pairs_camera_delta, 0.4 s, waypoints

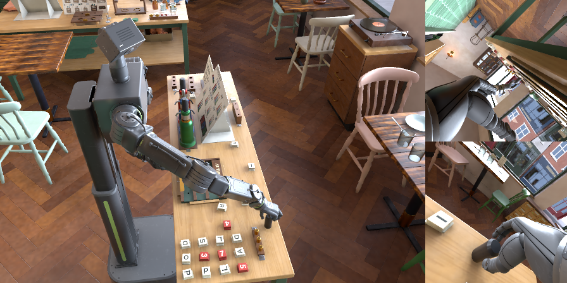R 247 331 1507, 1 75 66, 100 -2 1, 44, tips 13 11 104, 20 68 105, 6 68 105, -8 34 55, -18 33 50. L -215 99 1703, 99 -8 8, -11 -66 74, 81, tips 13 8 104, 18 -86 105, 3 -86 105, -11 -86 102, -23 -84 88. Base. Camera 1312, -1 -75 -66

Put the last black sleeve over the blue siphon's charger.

R: position x=+0 y=+5 z=+4 rotation rx=+0.0 ry=+0.2 rz=+0.0 grip=-4 thumb thumb_x=+0 thumb_y=+3 thumb_z=+0 index index_x=+0 index_y=-3 index_z=+0 middle middle_x=+0 middle_y=-3 middle_z=+0 ring ring_x=+0 ring_y=+0 ring_z=+0 little little_x=+1 little_y=+0 little_z=-1 | L: position x=+0 y=+0 z=+0 rotation rx=-0.1 ry=+0.0 rz=+0.0 thumb thumb_x=+0 thumb_y=-1 thumb_z=+0 index index_x=+0 index_y=+0 index_z=+0 middle middle_x=+0 middle_y=+0 middle_z=+0 ring ring_x=+0 ring_y=+0 ring_z=+0 little little_x=+0 little_y=-2 little_z=+0 | base forward=+0 left=+0 turn_left=+0.0
